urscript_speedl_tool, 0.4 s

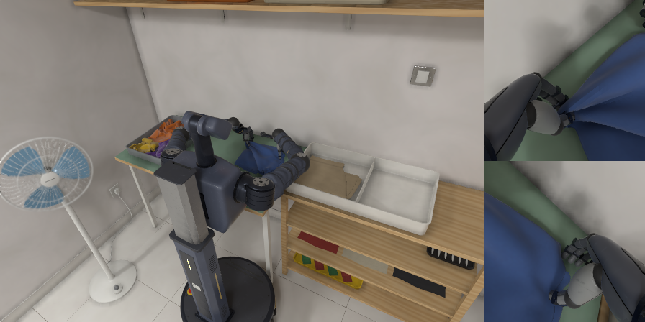R 145 1101 1506, -2 100 -3, 43 3 90, 59, tips 15 10 124, 21 83 125, 4 84 125, -12 84 122, -28 86 109. L -51 1079 1613, 3 100 -2, -60 0 -80, 3, tips 18 -38 124, 22 -57 126, 4 -55 126, -13 -49 122, -27 -51 109. Base. Camera 1880, -6 60 80, 100 9 0

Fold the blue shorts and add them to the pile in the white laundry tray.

speedl(in_tool([0.000, 0.006, 0.004, 0.00, 0.00, 0.00]), a=5) # right
rq_move(164) # right
set_thumb([0.000, 0.032, 0.000]) # right
set_index([0.000, -0.032, 0.000]) # right
set_middle([0.000, -0.032, 0.000]) # right
set_ring([0.000, -0.033, 0.000]) # right
set_little([0.000, -0.031, 0.000]) # right
speedl(in_tool([0.000, 0.000, 0.000, 0.00, 0.00, 0.00]), a=5) # left
rq_move(255) # left
set_thumb([0.000, 0.000, 0.000]) # left
set_index([0.000, 0.000, 0.000]) # left
set_middle([0.000, 0.000, 0.000]) # left
set_ring([0.000, 0.000, 0.000]) # left
set_little([0.000, 0.000, 0.000]) # left
set_base([0.000, 0.000, 0.000])
